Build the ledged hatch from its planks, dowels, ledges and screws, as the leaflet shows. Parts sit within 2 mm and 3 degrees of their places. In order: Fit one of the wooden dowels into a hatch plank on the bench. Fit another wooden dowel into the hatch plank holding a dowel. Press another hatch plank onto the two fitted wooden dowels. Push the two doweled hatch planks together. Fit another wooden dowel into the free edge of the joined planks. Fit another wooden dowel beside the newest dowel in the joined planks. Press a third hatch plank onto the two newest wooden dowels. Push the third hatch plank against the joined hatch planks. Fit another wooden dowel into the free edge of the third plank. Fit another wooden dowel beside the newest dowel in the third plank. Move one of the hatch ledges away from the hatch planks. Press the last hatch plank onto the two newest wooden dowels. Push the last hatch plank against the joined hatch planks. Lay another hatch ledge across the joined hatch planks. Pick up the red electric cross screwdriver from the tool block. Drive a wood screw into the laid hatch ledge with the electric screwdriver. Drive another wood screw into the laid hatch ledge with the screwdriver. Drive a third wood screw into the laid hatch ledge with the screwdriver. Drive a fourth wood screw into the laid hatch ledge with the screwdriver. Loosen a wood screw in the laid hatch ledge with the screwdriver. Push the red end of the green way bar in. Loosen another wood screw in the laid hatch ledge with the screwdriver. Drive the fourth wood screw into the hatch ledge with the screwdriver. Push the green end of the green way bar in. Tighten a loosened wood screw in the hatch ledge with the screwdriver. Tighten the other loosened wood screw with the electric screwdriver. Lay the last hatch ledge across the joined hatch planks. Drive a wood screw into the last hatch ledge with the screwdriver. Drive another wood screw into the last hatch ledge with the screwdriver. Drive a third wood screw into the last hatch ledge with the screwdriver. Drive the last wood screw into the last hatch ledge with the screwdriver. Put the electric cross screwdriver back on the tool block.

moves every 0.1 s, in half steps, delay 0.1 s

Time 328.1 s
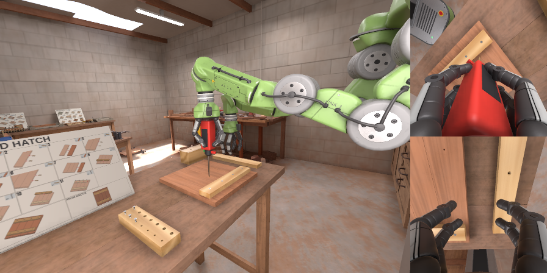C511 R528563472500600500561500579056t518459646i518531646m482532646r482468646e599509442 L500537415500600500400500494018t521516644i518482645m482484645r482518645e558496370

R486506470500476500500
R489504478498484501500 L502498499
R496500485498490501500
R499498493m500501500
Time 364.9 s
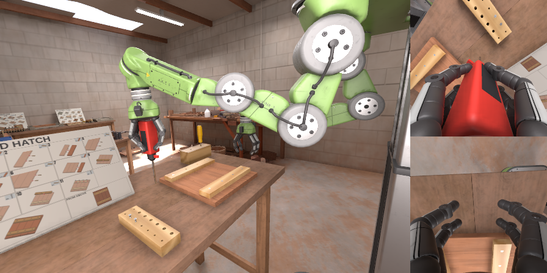C511 R549567483500600500573500432063t519461646i518540646m482539646r482461646e613526444 L449532391505600503401506491017t522515644i518482645m482484645r482518645e518493371

L449494402e461498465
Re498500501 L456502412e460504468
Re498496501 L464510429e468508474
L480522457
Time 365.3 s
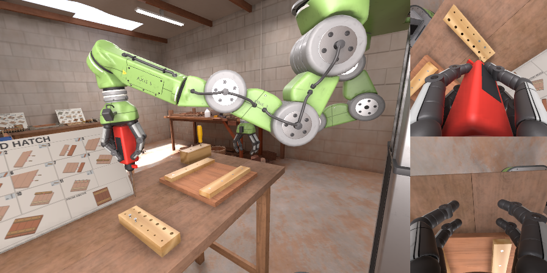C511 R549567483500600500573500432063t519461646i518540646m482539646r482461646e613526444 L441533374506600503401506491017t522515644i518482645m482484645r482518645e512493365

L493528482
L503520497
L504506502
hold
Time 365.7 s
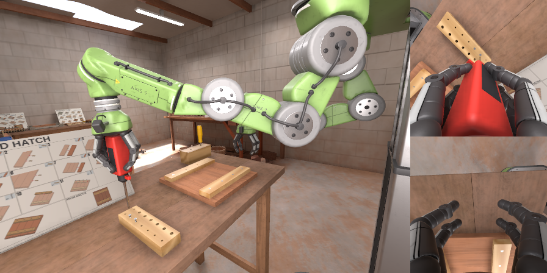C511 R549567483500600500573500432063t519461646i518540646m482539646r482461646e613526444 L438538370505600502401505491017t522515644i518482645m482484645r482518645e510497363

hold
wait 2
L504494502
L505494503
hold
